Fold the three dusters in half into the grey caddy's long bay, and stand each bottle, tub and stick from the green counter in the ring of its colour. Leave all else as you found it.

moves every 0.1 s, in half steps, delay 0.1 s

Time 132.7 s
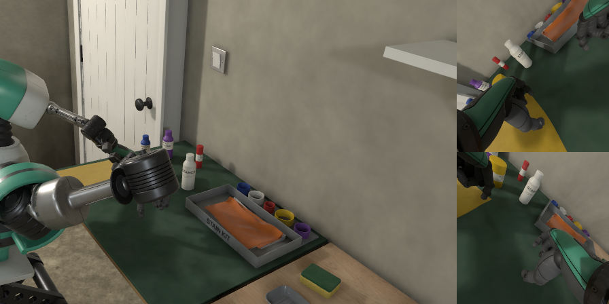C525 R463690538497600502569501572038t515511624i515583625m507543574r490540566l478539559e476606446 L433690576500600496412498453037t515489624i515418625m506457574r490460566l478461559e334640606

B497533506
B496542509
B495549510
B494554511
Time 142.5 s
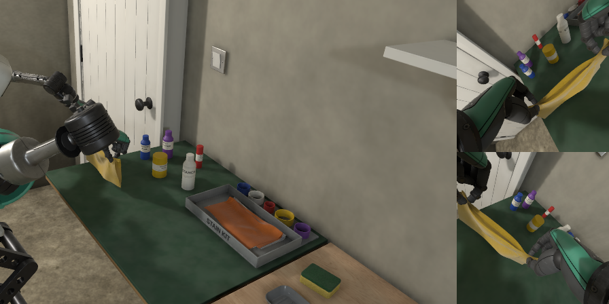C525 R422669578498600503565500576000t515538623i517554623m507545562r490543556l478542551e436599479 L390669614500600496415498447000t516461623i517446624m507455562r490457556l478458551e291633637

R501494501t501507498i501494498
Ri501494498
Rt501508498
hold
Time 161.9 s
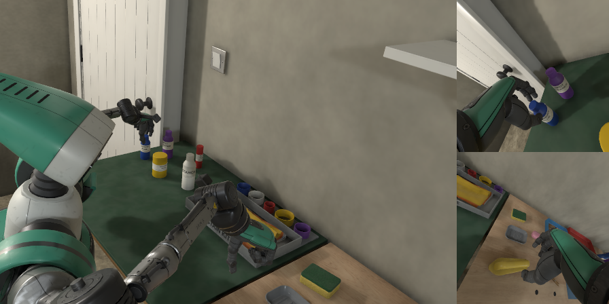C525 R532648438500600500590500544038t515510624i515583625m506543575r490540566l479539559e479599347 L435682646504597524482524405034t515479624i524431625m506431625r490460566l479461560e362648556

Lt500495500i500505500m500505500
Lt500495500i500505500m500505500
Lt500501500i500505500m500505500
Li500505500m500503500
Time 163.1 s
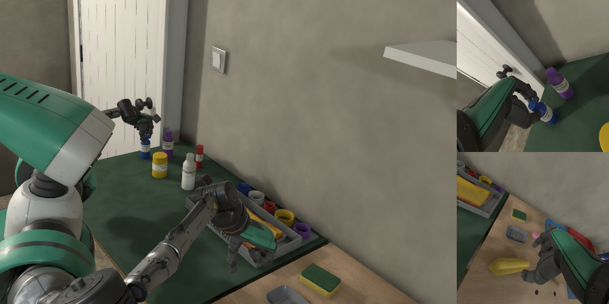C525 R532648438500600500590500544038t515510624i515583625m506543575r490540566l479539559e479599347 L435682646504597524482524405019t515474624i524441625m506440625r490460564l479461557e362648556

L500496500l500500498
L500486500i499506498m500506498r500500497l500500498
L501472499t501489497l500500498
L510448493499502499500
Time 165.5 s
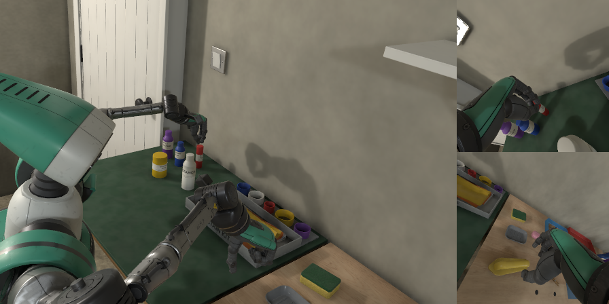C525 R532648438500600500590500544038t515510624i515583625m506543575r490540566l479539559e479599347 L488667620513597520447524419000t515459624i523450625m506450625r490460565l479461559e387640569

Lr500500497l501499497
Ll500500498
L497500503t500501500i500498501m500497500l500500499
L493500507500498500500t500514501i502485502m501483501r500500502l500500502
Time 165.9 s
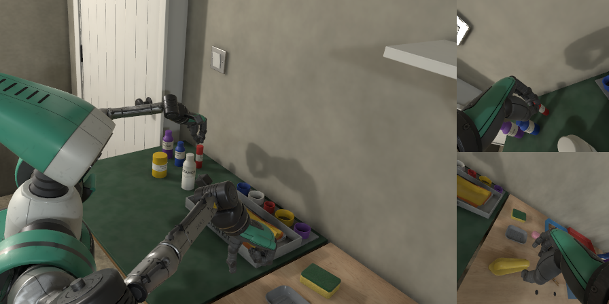C525 R532648438500600500590500544038t515510624i515583625m506543575r490540566l479539559e479599347 L488667620514597520447524419000t515459624i524450625m506450625r490460561l479461555e387640569

L487502515500496500500t500526501i502474501m501471502r500501503l500500503
L478504523500494500500t500529500i501473500m500471500r500501503l500500503
L468508533500492500500i499484499m499481499r500500502
L459510544500490500500i498489498r500500502l500500502
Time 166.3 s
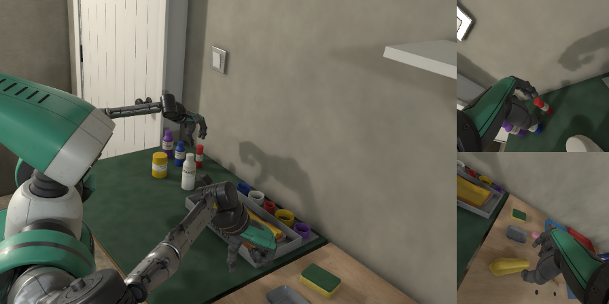C525 R532648438500600500590500544038t515510624i515583625m506543575r490540566l479539559e479599347 L484667624513597521450524417047t515485625i526424627m507421626r490461564l479461558e385640569

L453510549500488500500i498494499r500499501
L452510551500488500500r500499501
L457508545500490500500i500498500
L465508538500492500500
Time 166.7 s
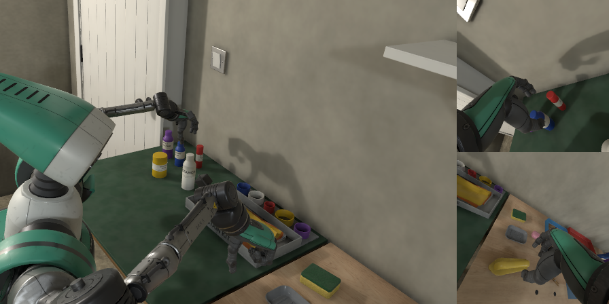C525 R532648438500600500590500544038t515510624i515583625m506543575r490540566l479539559e479599347 L475670634511597522457524413060t515491624i523416625m506416626r490460566l479461560e382640568

L475506526500494500500
L484502518501494501500
L491500508
hold
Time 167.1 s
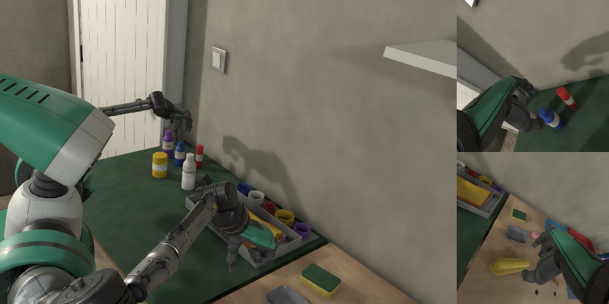C525 R532648438500600500590500544038t515510624i515583625m506543575r490540566l479539559e479599347 L470671640510597522461524411060t515491624i524416625m506416626r490460566l479461560e381641567

hold
L500502500t500499500i500501500m500501500
L499512501t500494500i500505500m500505500
L497524503
L496534504t500495500i500505500m500505500
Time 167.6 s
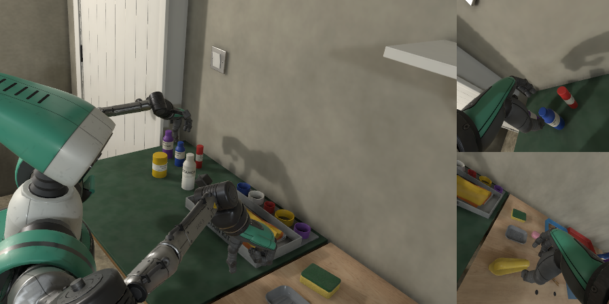C525 R532648438500600500590500544038t515510624i515583625m506543575r490540566l479539559e479599347 L470672640510597522461524411057t515490624i524417625m506418626r490460566l479461560e380641567

L497540503t500496500i500505500m500505500
L499538501t500496500i500505500m500506500
L500528500t500496500i500505500m500506500
L500516500t500496500i500505500m500506500
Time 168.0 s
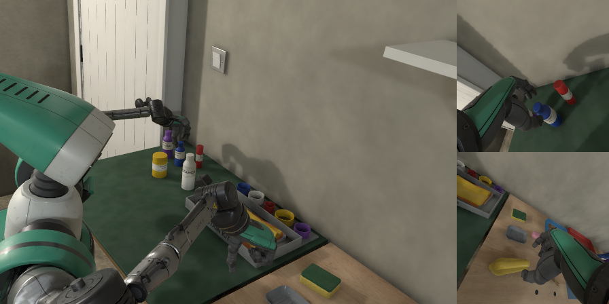C525 R532648438500600500590500544038t515510624i515583625m506543575r490540566l479539559e479599347 L469679640510597522461524411044t515483624i524424625m506425626r490460566l479461560e380641567

Lt500496500i500505500m500506500
Lt500496500i500505500m500506500
Lt500496500i500505500m500506500
Lt500496500i500505500m500506500
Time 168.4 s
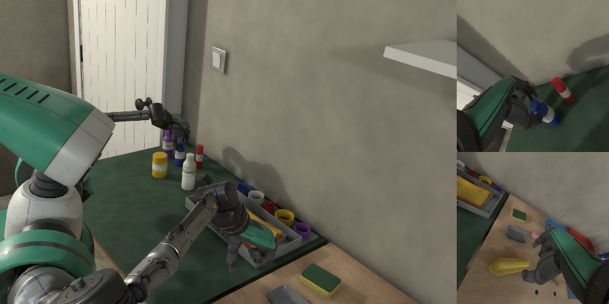C525 R532648438500600500590500544038t515510624i515583625m506543575r490540566l479539559e479599347 L469681640510597522461524411033t515479624i524430625m506432626r490460566l479461560e380641567

Lt500496500i500505500m500506500
Lt500495500i500505500m500506500
Lt500495500i500505500m500506500
Lt499500500i500505500m500506499
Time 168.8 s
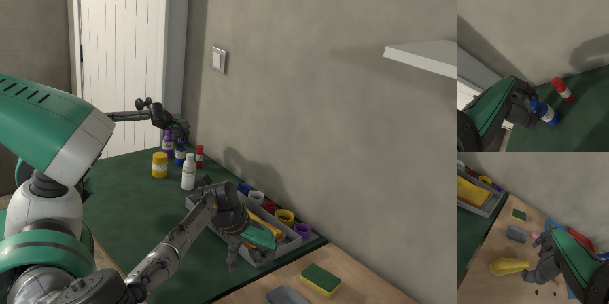C525 R532648438500600500590500544038t515510624i515583625m506543575r490540566l479539559e479599347 L469681640510597522461524411022t515475624i524436625m506439626r490460566l479461560e380641567

Li500505500m500500499
Lt500494499i500501500m500503499
Lt501486497i499502499m500504498r500500498l500500498
Lt502482496i499504498m500507497r500500497l501500497
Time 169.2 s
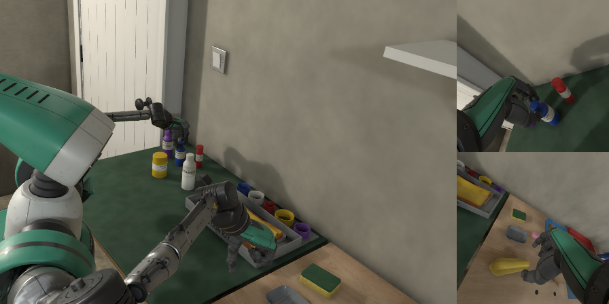C525 R532648438500600500590500544038t515510624i515583625m506543575r490540566l479539559e479599347 L469681640510597522461524411020t515475625i524440626m506441626r490460566l479461560e380641567

Lt501487497
Li499507498m499508497r500500497l501499497
L500498500t501488497r500500497
L500488500t501487497l500500498
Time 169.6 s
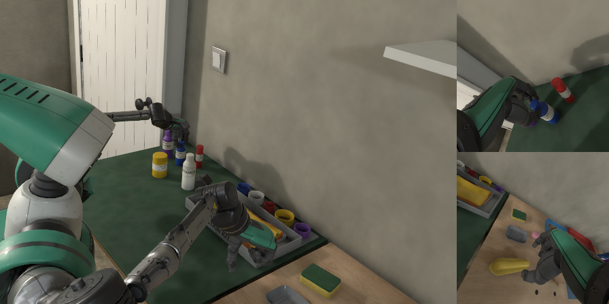C525 R532648438500600500590500544038t515510624i515583625m506543575r490540566l479539559e479599347 L469681640510597522461524411017t515472624i524439625m507442625r490460563l479461557e380641567

L501472499r500500497l500500498
L506448492499502499500
L516434482499506499500m500506498r500499497l500499498e507502504
L540442460500512500500t501484496i499507498l500499498e514502506
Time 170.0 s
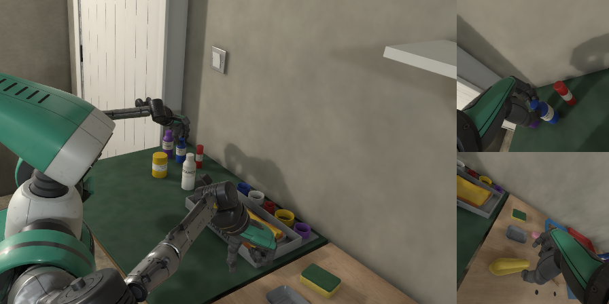C525 R532648438500600500590500544038t515510624i515583625m506543575r490540566l479539559e479599347 L470676640510597522460524411016t515473625i524440625m506443625r490460559l479460554e380640567

L561462440500516500500t501483495i498508497m500507497l500499498e520498509
L575480425500518500500t501482495m500508496r499499498e525496509
L576488423500520500500t501483495l500499499
L578492422500522500500r499499499l500499499
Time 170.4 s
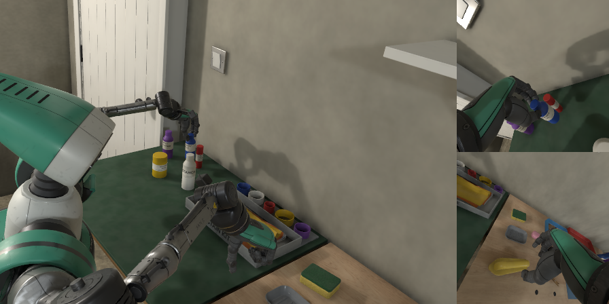C525 R532648438500600500590500544038t515510624i515583625m506543575r490540566l479539559e479599347 L481667629512597521452524416016t515472625i524440625m506443626r490459557l479459552e384640569

L578492422500522500500
L578494422500520500500
L578494422500520500500
L576494423500522500500
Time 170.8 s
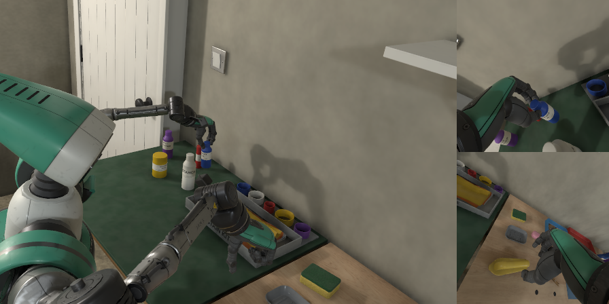C525 R532648438500600500590500544038t515510624i515583625m506543575r490540566l479539559e479600347 L497666613515597519439524424016t515472625i523440625m506443626r490458556l478458551e392639571

L578494425500522500500
L586500439500520500500
L593508459500518500500e572482504
L591514489499514499500
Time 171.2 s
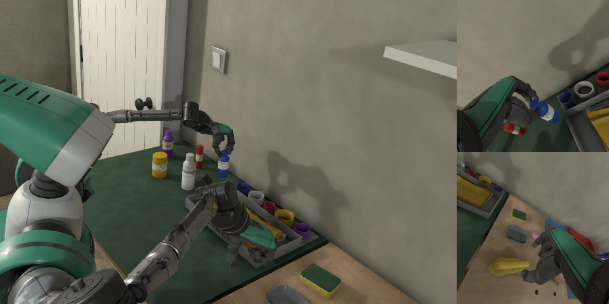C525 R532648438500600500590500544038t515510624i515583625m506543575r490540566l479539559e479600347 L514665598517597517428524434016t515472625i523440625m506443626r490458556l478458551e404637572

L582512511500508497500
L559514519500504500500
L536506515
L514502509
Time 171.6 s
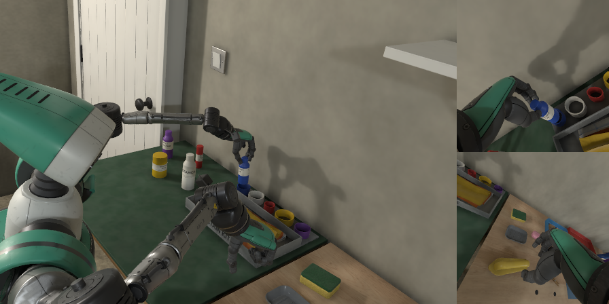C525 R532648438500600500590500544038t515510624i515583625m506543575r490540566l479539559e479599347 L531669598518597515424523440016t515472625i523440625m506443626r490458556l478458551e419634571

hold
hold
L499498501
hold
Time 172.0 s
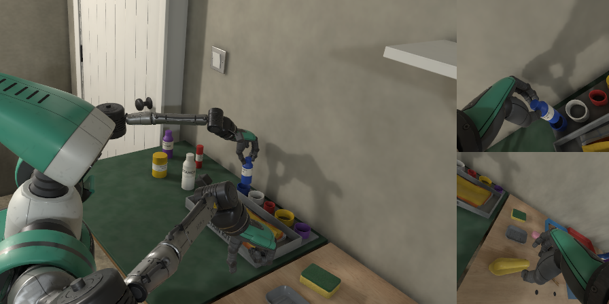C525 R532648438500600500590500544038t515510624i515583625m506543575r490540566l479539559e479599347 L533669599519597515424524440016t515472625i523440625m506443626r490458556l478458551e421635571

L499502501499500501500
L497506500498500504500
L497516500500500506500
L497524500500500506500
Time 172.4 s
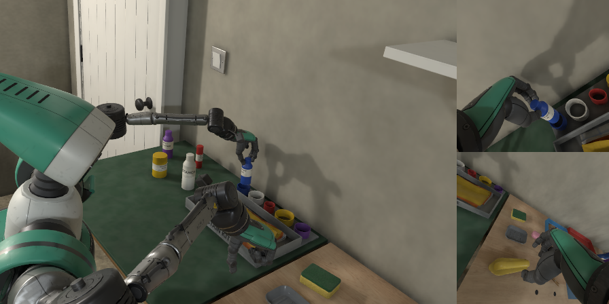C525 R532648438500600500590500544038t515510624i515583625m506543575r490540566l479539559e479599347 L533670599517598514423522440016t515472625i523440625m506443626r490458556l478458551e421635571

L499528501
L500528500
L500526500
L500522500
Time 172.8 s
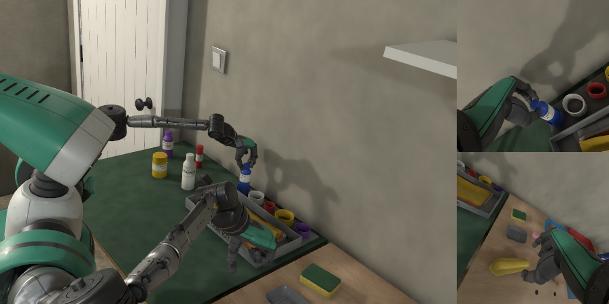C525 R532648438500600500590500544038t515510624i515583625m506543575r490540566l479539559e479599347 L533677599515598514423520440016t515472625i523440625m506443626r490458556l478458551e421636571

L500518500
L500514500
Lt500482495m500507497r500499500
hold
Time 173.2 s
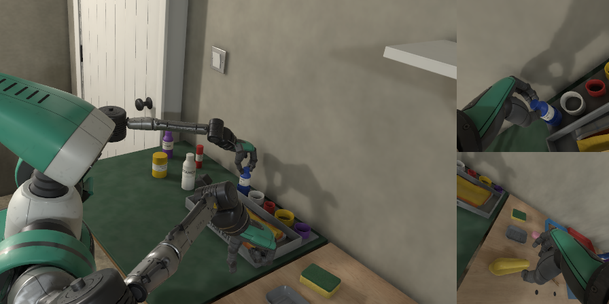C525 R532648438500600500590500544038t515510624i515583625m506543575r490540566l479539559e479599347 L533680599515598514423521439016t515472625i523439625m506443626r490458556l478458551e421637571

hold
L500504500
Lt500487496i499506498m499506497
L500502500t500496499i500502499m500502499
L500498500t500501500i500499500m500499500
L500496500t500501500i500499500
L500490500t500502500i500498500m500498500
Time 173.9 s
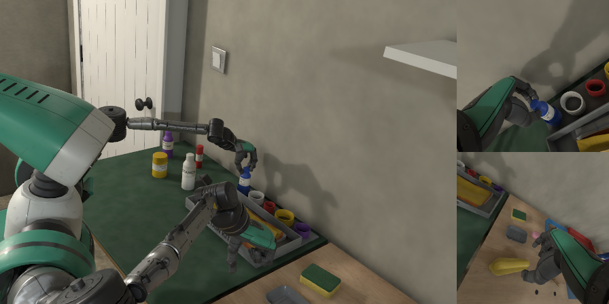C525 R532648438500600500590500544038t515510624i515583625m506543575r490540566l479539559e479599347 L533680599515598514423520439019t515473625i524438625m506441626r490457556l478458551e421637571

L497474500t500502500i500498500m500498500
L494458503t500505500i500495500m500493500r500501501l500501501
L471454519500494500500t500509500i500490500m500485499r500500503l500500503
L446458539500488500500t500513500i500485500m500482499r500501504l500501504
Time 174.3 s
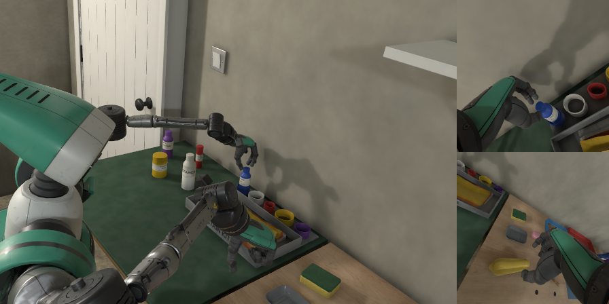C525 R532648438500600500590500544038t515510624i515583625m506543575r490540566l479539559e479599347 L532674600515598514423521439027t515477625i524434625m507437626r490458557l478458551e421636571

L423474555497484500500t500516500i500483500m500481500r500503505l501503504
L410488565496480501500t500511500r500502506l501502505
L406496569496478501500t500504500m500493500
L406496569499478501500r500499503
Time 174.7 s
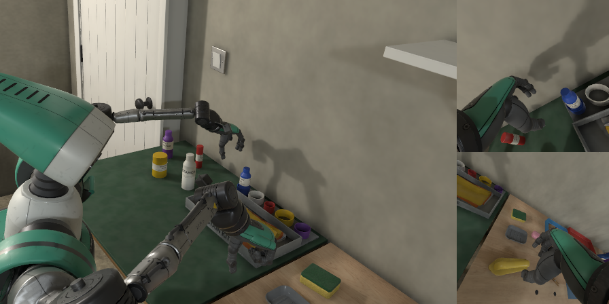C525 R532648438500600500590500544038t515510624i515583625m506543575r490540566l479539559e479599347 L515669611513598514432519430062t515492625i524416625m507416626r490460563l478461557e411636572

L406498566499480501500r500500502l500500502
L406496566499480501500
L406496569497478503500
L406496569497478503500
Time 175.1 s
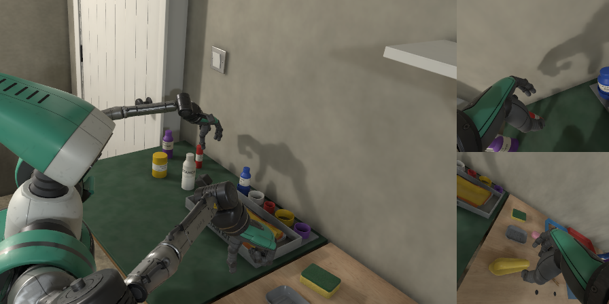C525 R532648438500600500590500544038t515510624i515583625m506543575r490540566l479539559e479599347 L496668625510598515443518420062t515491625i524415625m507414625r490460566l478461560e398638572

L407496568497478500500
L407496568499480501500
L406496569499480501500
L407496568499478501500e473508495
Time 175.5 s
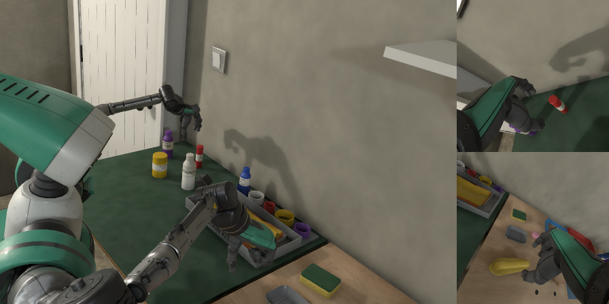C525 R532648438500600500590500544038t515510624i515583625m506543575r490540566l479539559e479599347 L476668640507599514455516412062t515491625i524415625m507414625r490460566l478461560e389638570

L413498562497480500500e480508497
L425498554497482503500e487506498
L445496541499488501500e492502500
L464498526500492500500e494500500
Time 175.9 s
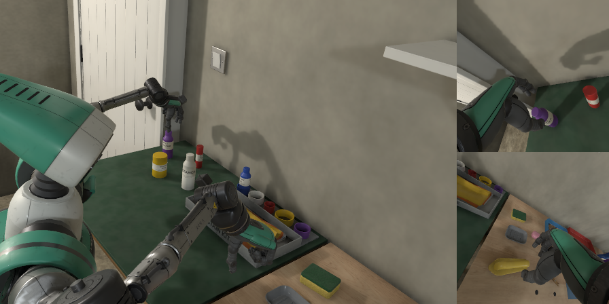C525 R532648438500600500590500544038t515510624i515583625m506543575r490540566l479539559e479600347 L459667652505599513468514406062t515491625i524415625m507414625r490460566l478461560e385640569

L481498512500496500500e497502500
hold
L500500500
hold
